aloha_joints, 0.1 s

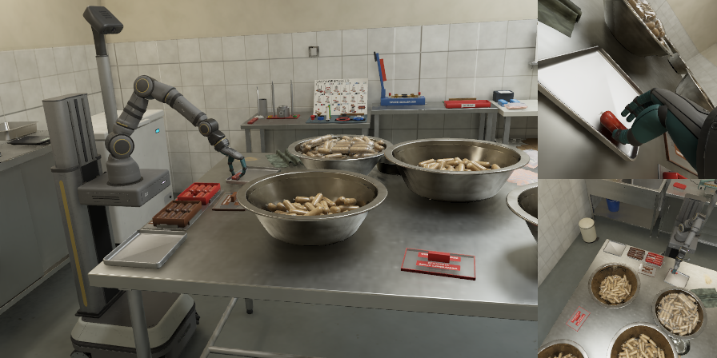R joints -42 27 -42 108 22 16 -1, 553 32 890, 1 0 -100, 98 -18 1, 25, tips 13 21 105, 17 58 105, 3 58 105. Torso joints 493. Base. Camera 1143 -1673 1433, -25 92 -30, 97 24 -6
[-0.729, 0.465, -0.735, 1.887, 0.391, 0.283, -0.009, 0.31, 0.013, 0.021, 0.105, 0.017, 0.058, 0.105, 0.003, 0.058, 0.105, 0.493, 0.000, 0.000, 0.000]

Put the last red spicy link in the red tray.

[-0.705, 0.477, -0.709, 1.891, 0.404, 0.263, -0.021, 0.31, 0.012, 0.021, 0.105, 0.017, 0.058, 0.105, 0.003, 0.058, 0.105, 0.493, 0.000, 0.000, 0.000]
